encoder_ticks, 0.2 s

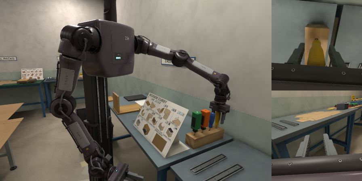R joints -11 16 -45 46 54 48 49, 378 -198 40, 97 25 1, 25 -97 0, 30. L joints 74 27 -126 25 -54 29 -17, 594 434 132, 1 2 -100, 86 -51 0, 56. Torso joints 928. Base. Camera 636 -590 556, -56 79 -24, 82 57 0
1924,2232,1531,2572,2661,2590,2604,30,2890,2352,610,2331,1436,2379,1850,56,928,0,0,2048

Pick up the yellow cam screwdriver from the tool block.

1924,2232,1531,2571,2661,2590,2604,30,2888,2347,604,2321,1437,2388,1850,16,928,0,0,2048
